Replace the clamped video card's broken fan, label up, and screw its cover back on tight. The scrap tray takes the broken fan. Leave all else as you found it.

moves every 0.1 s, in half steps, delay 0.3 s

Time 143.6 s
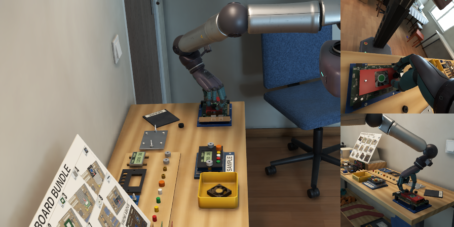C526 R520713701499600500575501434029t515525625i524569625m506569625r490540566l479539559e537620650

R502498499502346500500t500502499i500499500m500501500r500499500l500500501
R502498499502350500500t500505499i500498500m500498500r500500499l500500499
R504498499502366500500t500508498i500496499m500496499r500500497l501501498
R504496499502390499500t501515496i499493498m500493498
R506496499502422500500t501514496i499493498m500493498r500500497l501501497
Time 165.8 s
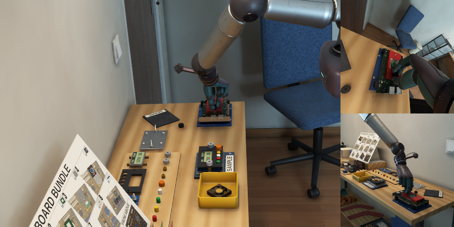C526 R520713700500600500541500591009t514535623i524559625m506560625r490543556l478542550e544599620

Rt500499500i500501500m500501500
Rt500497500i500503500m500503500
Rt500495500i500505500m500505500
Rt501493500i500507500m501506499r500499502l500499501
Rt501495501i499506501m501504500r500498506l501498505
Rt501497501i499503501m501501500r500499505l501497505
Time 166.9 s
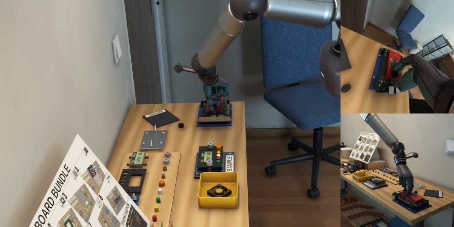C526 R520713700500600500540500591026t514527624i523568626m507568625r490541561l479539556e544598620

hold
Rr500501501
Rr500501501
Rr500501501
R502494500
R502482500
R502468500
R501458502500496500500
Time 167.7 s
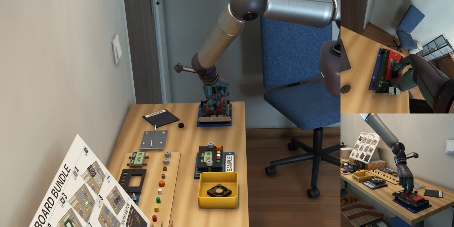C526 R520713701500600500540500592026t514527624i524567626m507567625r490540566l478539559e544599621

R500460502500482500500t501499500i500501500m500501500
R494472501500460500500
R488486497500430500500
R483494496500400500500
R479498495500376500500
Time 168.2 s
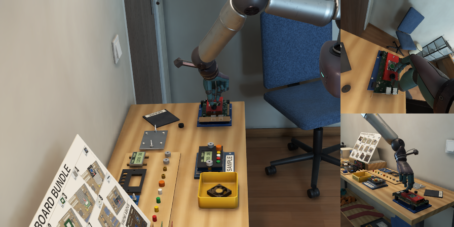C526 R520707701500600500538500593026t515526624i524567626m507568625r490540566l478539559e546594620

R473500493500362502500
R464500489500356502500e505446614
R456498485500352502500e505454639
R449498481498352501500e510464655
R445498480498354501500e513480658
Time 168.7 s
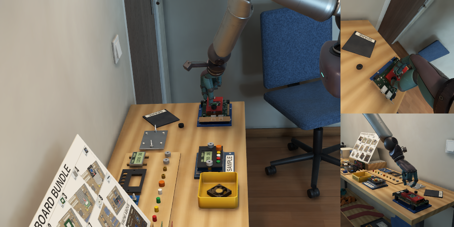C526 R516705700501600500469500595028t515526624i524568626m507568625r490540566l478539559e548584625

R443498482497356503500e511500643
R442496486497356503500e503526616
R446498487498354501500e489550586
R453500489498352500500e479572563
R461500491498352500500
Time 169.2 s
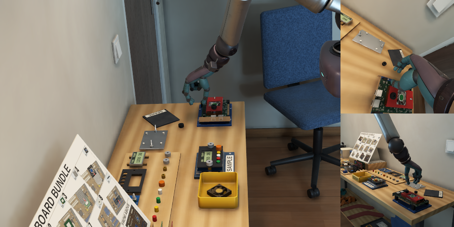C526 R504705696501600501402501520028t515526624i524568626m507568625r490540566l478539559e550578654

R466500494499352498500
R472506495500358498500
R478520497500368498500
R484536496500388500500
R491554496500416500500
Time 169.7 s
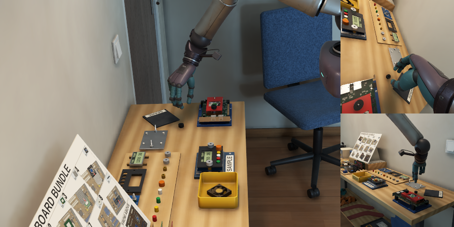C526 R493705693499600500435499424028t515526624i524568626m507568625r490540566l478539559e546591668

R497560497500448500500
R499552498500474500500
R500534498
R500518498
hold
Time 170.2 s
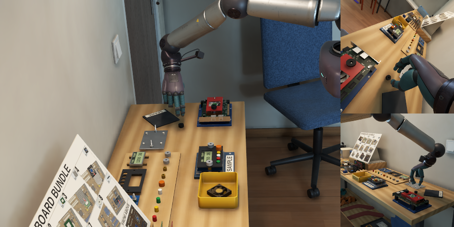C526 R490713693500600500505500400028t515526624i524568626m507568625r490540566l478539559e542615672

hold
R502498500
hold
hold
hold
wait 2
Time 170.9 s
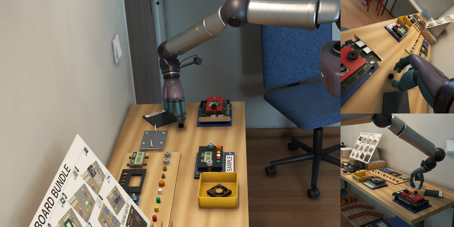C526 R489718693500600500509500400028t515526624i524568626m507568625r490540566l478539559e542620673

R502498499
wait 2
R502504499
R502514499
R503526497
R502536499t500505500i500494500m500494500
R502534499m500490500
R502528500t500505500i500494500m500495500
Rt500504500i500494500m500495500
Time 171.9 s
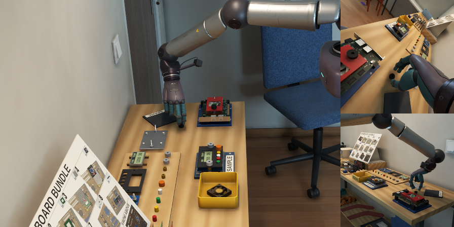C526 R490720692500600500509500400028t515526624i524568626m507568625r490540566l478539559e542622673

Rt500504500
Rt500501500i500498499m500499500
Rt500505499i499497499m499499499
Rt501509497i499495498m499497498r500500497l500500498
Rt501512496i499494498m500496498l501500497
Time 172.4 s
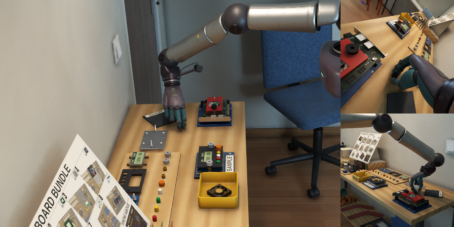C526 R489725692500600500509500400014t515531625i524560626m507559626r490540566l478539559e542627674

R502494499r500500497
R502484499i499492498m500495499r500500497l501501498
R504462499498498500500r500500497l501501498
R506436501498494500500m499495498r500500497l500500498
R509414506500480500500t502511497r500500497l500500498
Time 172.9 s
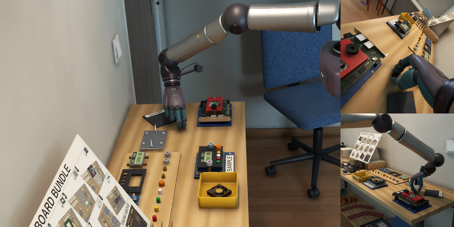C526 R490725692500600500509500400012t515533624i524560626m507559625r490540563l479539556e542627674

R515404514500460500500
R527412523500430500500r500501497l500501498
R539432534500400500500
R551456545500378500500e496510485
R562476556500364500500r499501499l500501499e490498465
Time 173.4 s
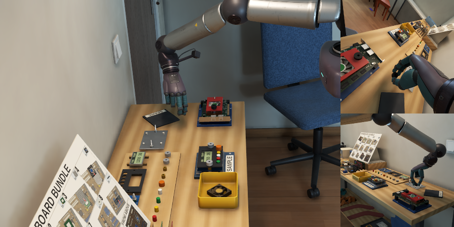C526 R491710694500600500524500403011t515532624i524560626m506558625r490540559l479540553e542618672

R575490565500358500500e480486429
R583496572500356498500e477484381
R587500575500356498500m500497499r500502499e480496347
R585496574502356499500e486512330
R576492570502356499500e501516327
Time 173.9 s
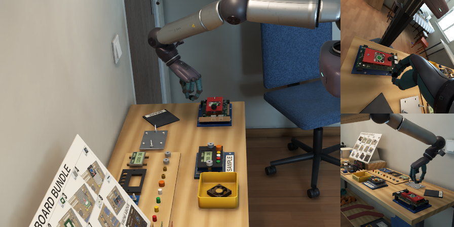C526 R501703703499600500586501449011t515532624i524560626m506558625r490542556l478542551e540616666

R565490563504360499500e512502351
R552492550504374499500e514488390
R540494539504396499500e515484421
R529498526504426499500e510496449
R519504517502458499500e508502469
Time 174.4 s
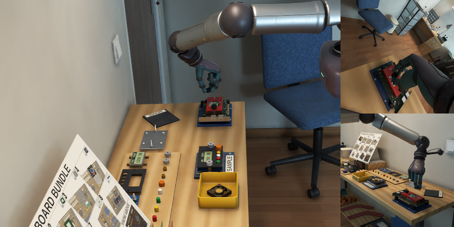C526 R518704718499600498584502555012t515532624i524560626m506558625r490543556l478542551e538615635

R510510509502480500500e504508484
R505516503
R504516501
Ri498492497
hold
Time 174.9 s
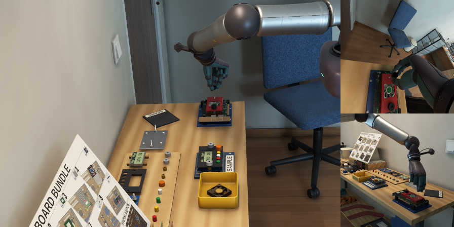C526 R522704722500600499554501584012t515532624i524560626m506558625r490543556l478542551e540613624

hold
R502500500
hold
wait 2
R504508501
R504518501
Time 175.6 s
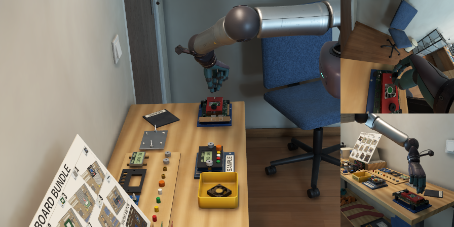C526 R522706722500600500554500584012t515532624i524560626m506558625r490543556l478542551e540615624

R504526501
R504528501
R503526503
R501520502
R501512502
R502506500
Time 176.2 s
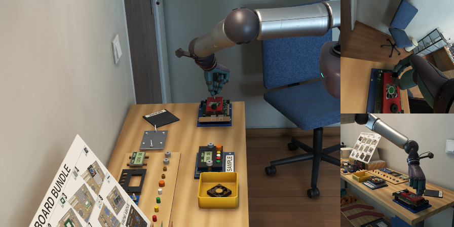C526 R523710722500600499554500584012t515532624i524560626m506558625r490543556l478542551e540617625

hold
hold
hold
R500500500500522500500t503516495i498489496m500494498
R498500500500550500500t503519494i498487496m500493497
R498502501500588500500i497487495
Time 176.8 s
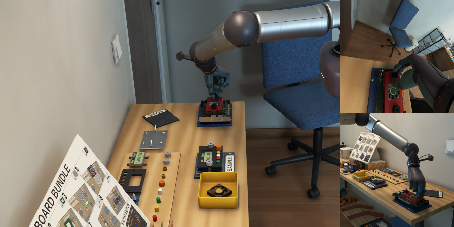C526 R523712723500600500554500584011t515532624i524560626m506558625r490543556l478542551e539619625

R498502501500618500500i497487495
R498502501500638500500t505518494
R500502502498650500500
R500500502498654500500
R501500504498656500500
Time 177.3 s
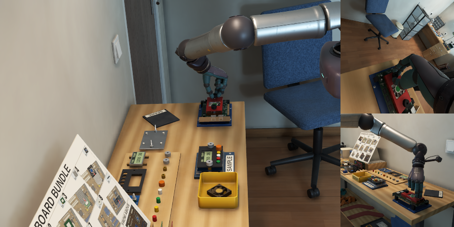C526 R522712723499600500588500547011t513533624i523559626m506558625r490543556l478542551e538624633

R501500504498656500500
R503500505498656500500
R503500503498656501500
R503500503498658501500
R503500503498658501500
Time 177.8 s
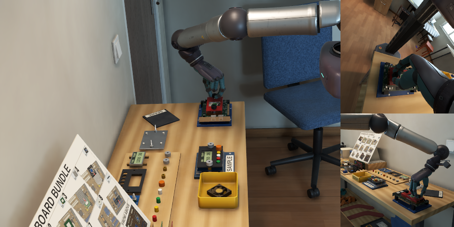C526 R522712723500600501582501443011t514533624i523560626m506558625r490543556l478542551e539627664

R505500503498658500500
R506500501498658500500t506519493
R506500501500658500500
R506500499500658500500
R506500499500658500500
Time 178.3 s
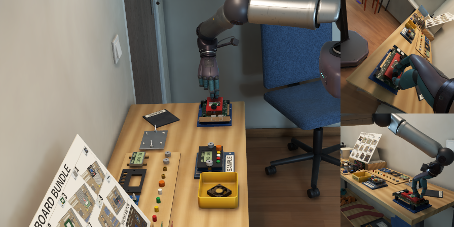C526 R522712723500600500485500401011t514533624i523560626m506558625r490543556l478542551e543619677

R505500497500658500500
R505500497500658500500
R505500495500658500500e493438410
R505500495500658500500
R505500495500658500500
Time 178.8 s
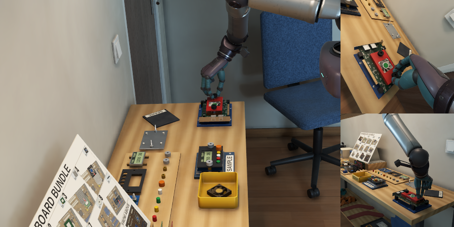C526 R522712723500600500404500471011t516533624i523560626m506557625r490543556l478542551e543604671

R503500495500658500500e500464397
R503500495500658500500
R501500494500658500500t503520493m500496498
R501500496500658500500
R499500496500656500500e494518484
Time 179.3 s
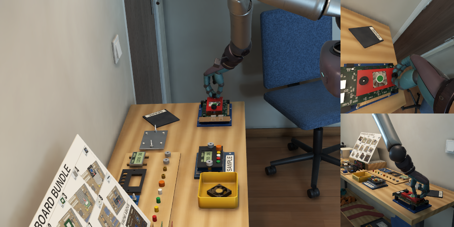C526 R523712723500600500433500574011t516532624i523559625m506556624r490543556l478542551e543593653

R499500496500656498500
R499500496500656498500
R499500498498658500500
R499500498498656500500e487572589
R498500500498654500500t507521493i498489496m500494497
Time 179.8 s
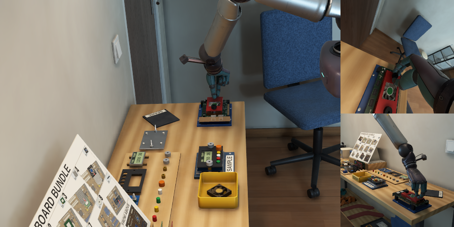C526 R523712723500600500537500593011t513532624i523558625m506557625r490543556l478542551e542593644

R498500500498646500500t505515495i499492497m500495498
R498500501498624500500t502505499i500497499m500498499
R500500502498592500500t499498500i500500499m500501500
R501500502498538500500t499496500i499502500m500502500
R502498500500482500500t500494500i499504500m500504500
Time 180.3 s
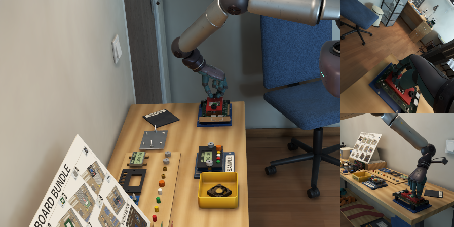C526 R522712723500600500600500510011t514533624i524560626m507559625r490543556l478542551e540606661

R500498498500426502500t502491500i500509500m500509500r500498504l501498502
R500496498500388502500t502495501m500509500l500499503
R502498499500362500500i501504500m500505500r500498507l501498506
R504496499500350498500r500500504l500499504
R505496497502346499500m500499500r500500504l500500503
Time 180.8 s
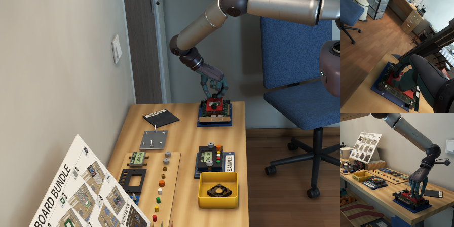C526 R522713723500600500600501507027t514525624i523567625m507566625r490542558l479541552e541609666

R503496497502344500500r500500502l500500502
R503498497502344500500r500500502
R503498497500342500500r500500502
R505498497500342500500l501500501
R505498497500344500500r500499501e503494532
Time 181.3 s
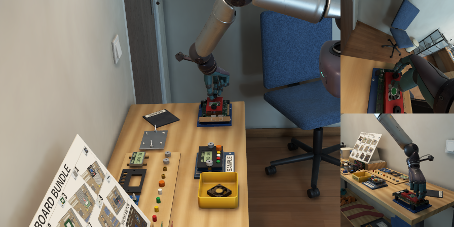C526 R522712723500600500542500591030t515524625i524569625m507569625r490541564l478540558e541596646

R505498497500344502500
R505500495498344501500e496528575
R507500496498344501500
R507500498498344501500e500546601
R506498499498344501500
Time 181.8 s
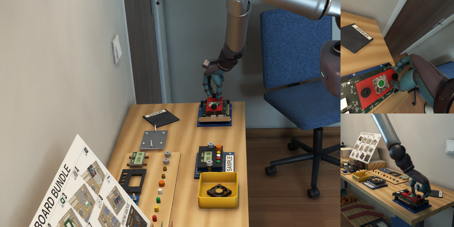C526 R522712723501600501436500577030t515524625i524569625m507569625r490540566l479539559e543591648

R508500500498344501500
R508500502498344501500
R508500502498344500500e506576569
R507500504498344500500e505580555
R508500502498344500500e503582538
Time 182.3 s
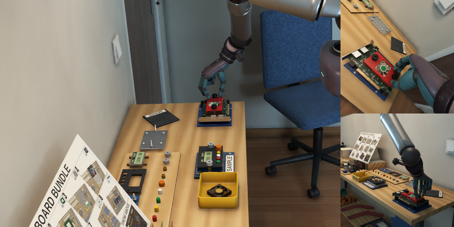C526 R522712723500600501403500476030t515524625i524569625m507569625r490540566l479539559e543600667

R506498501498344500500
R504498501499346498500
R502498500499346498500
R500500500500346498500
R499500498500346500500
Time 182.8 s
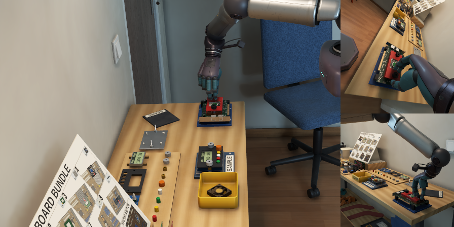C526 R522712723499600500480500402030t515524625i524569625m507569625r490540566l479539559e544615678

R499498498500346500500
R499498496498346500500
R499498496500346500500t500503500
R501498496500344500500t501507498i499497499m500498499r500500499
R501496496502344500500t500503500i500497500m500497500r499500500
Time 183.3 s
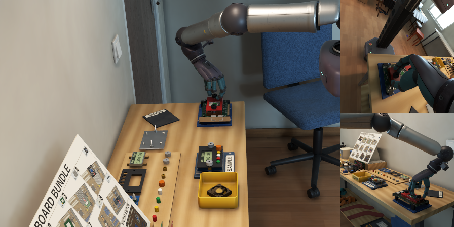C526 R522713723499600500579501439030t515524625i524569625m507569625r490540566l479539559e541626671

R502494499502348499500t501506499i500497500m500497500r500500499
R504496499502356499500t500502501i500497501m500497501r500500501
R506496499502376499500t500503500i500495500m500495500
R506496499502404500500t500503500i500495500m500495500
R506498499502440500500t500504500i500495500m500495500
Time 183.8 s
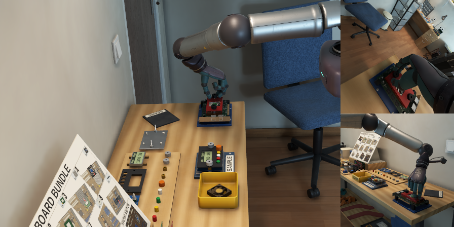C526 R522713723499600499590501544020t515530624i524566625m507566625r490540565l479539559e537625640

Rt500504499i499497499m500499499r500500499
Rt501511497i499495498m499496498r500500497l500500498
Rt501518493i498491496m499493496
Rr500500497l500500497
Rt501518494i498489497m500491497r500500497
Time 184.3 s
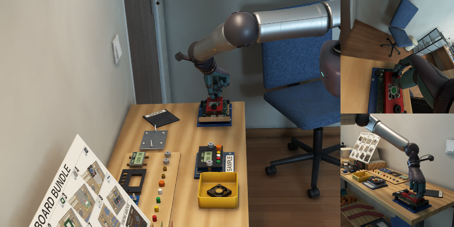C526 R522712722501600499554500584013t516533624i524562626m507561625r490540566l479539559e539619625

Rt501517494r500500497l501501498
R504498501502504500500m500492497r500500497l501501498
R502498500500524500500r500500497l501501498
R502500500500550500500
R501500502500586500500r500501497l500500498
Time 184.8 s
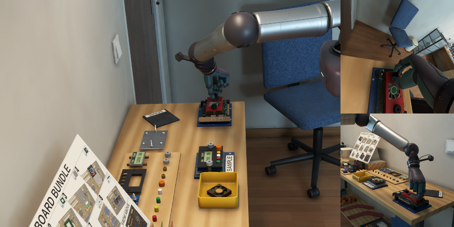C526 R522712722500600500554500584010t516535624i523560626m506560625r490540561l479540555e539619625

R501500502500616500500
R501500502500638500500l500500498
R501500502500648500500
R503500503498652500500r499501499l500501499
R504500501498654500500
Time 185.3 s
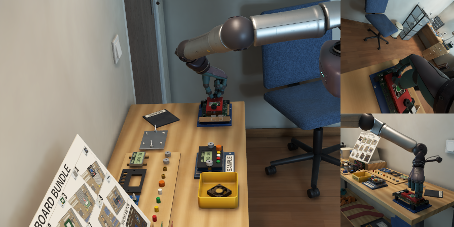C526 R522713723500600500588500547010t515535624i523560626m506560625r490541557l479541552e538625633

R504498501498656501500
R504498501498656501500r500502499
R504498501498656501500
R504498501498656501500
R502498500498656501500
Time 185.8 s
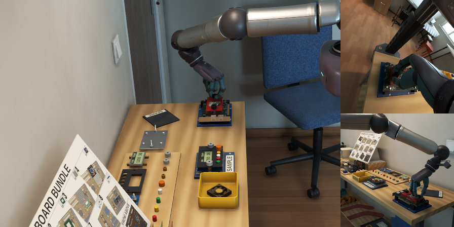C526 R522713723500600501582500443010t515534624i523560625m506560625r490542556l478542551e539628664

R502498499500658502500
R502500499500658502500
R502500499500658502500
R502498499500656500500
R502498499500656500500
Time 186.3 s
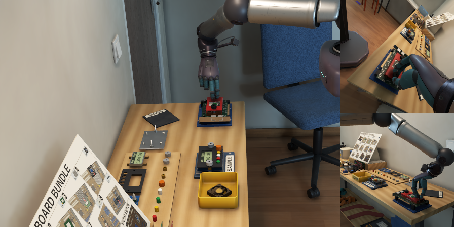C526 R523713723501600500484500401010t514534624i523560625m506560625r490543556l478542551e544620678

R500498498500654500500
R502498499502654500500
R502498499502654500500e495438412
R502498499502654499500
R502500499500654498500e497458394
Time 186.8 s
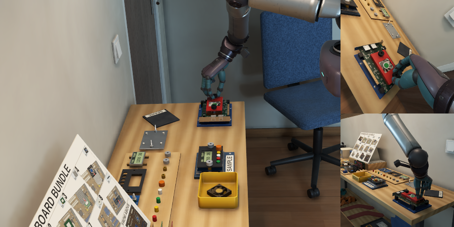C526 R523713723500600499404500472010t515534624i523560625m506559625r490543556l478542551e543604671

R500498498500656498500t501519493m500495497
R500498498502656500500
R500498498502656500500
R500500500502654499500
R500498500500654498500e493518486
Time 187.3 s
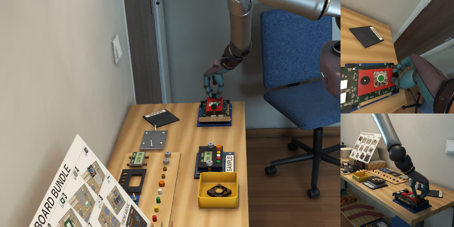C526 R522713723500600499433501575011t515534624i523559625m506559624r490543556l478542551e543593653

R500498500500656498500
R500498500500656498500
R500500500499654498500
R500500502499654498500
R501500502498650500500
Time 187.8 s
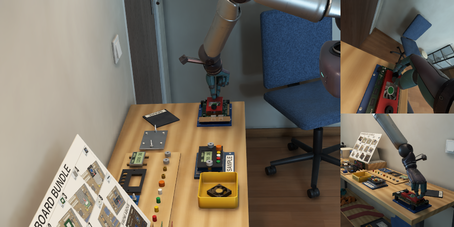C526 R522713723499600500539500592011t515534624i523559625m506560624r490543556l478542551e542593644

R501498502498644500500t502514495i499493497m500495498
R502498500498622500500t501505499i500498500m500498500
R501498502497590497500t500499500i500501500m500501500
R502498500498534500500t500497500i499503500m500503500
R502500500498480500500t500496500i499505500m500505500
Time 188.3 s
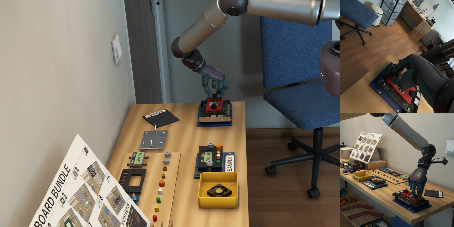C526 R522713723499600501600501509011t515534624i524560625m506560624r490543556l478542551e540607660

R500498500500424502500t500493500i500509500m500509501r500498504l500499501
R500498500500386500500i500507500m500506501l501498505e491452411
R500496500502362500500t500496500i500503500r500498507l500499504
R500496498502350500500r500500504l500499503
R502496499502344500500r500500502l500500502
